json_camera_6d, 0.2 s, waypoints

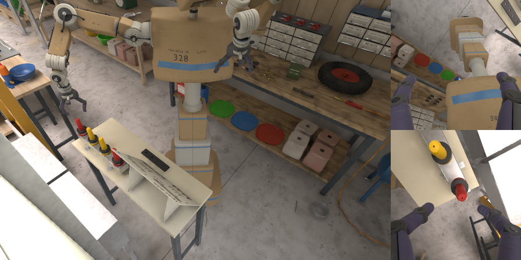R -651 -101 1262, -3 68 73, -94 24 -26, 70, tips 0 -43 146, 0 43 146. L 161 -253 975, -3 46 89, -100 3 -5, 126, tips 0 75 146, 0 -74 147. Base. Camera 1962, 2 -68 -73
{"right": {"position": [-0.651, -0.101, 1.262], "rotation": [0.351, 0.691, -0.632, -0.936, 0.238, -0.260], "gripper": 0.070, "thumb": [0.000, -0.043, 0.146], "index": [0.000, 0.043, 0.146]}, "left": {"position": [0.161, -0.253, 0.975], "rotation": [0.044, 0.890, -0.454, -0.999, 0.026, -0.045], "gripper": 0.126, "thumb": [0.000, 0.075, 0.146], "index": [0.000, -0.074, 0.147]}, "base": [0.000, 0.000, 0.000]}

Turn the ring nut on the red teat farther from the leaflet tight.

{"right": {"position": [-0.619, -0.123, 1.260], "rotation": [0.498, 0.646, -0.579, -0.867, 0.355, -0.349], "gripper": 0.070, "thumb": [0.000, -0.043, 0.146], "index": [0.000, 0.043, 0.146]}, "left": {"position": [0.161, -0.253, 0.975], "rotation": [0.044, 0.890, -0.454, -0.999, 0.026, -0.047], "gripper": 0.126, "thumb": [0.000, 0.075, 0.146], "index": [0.000, -0.074, 0.147]}, "base": [0.000, 0.000, 0.000]}
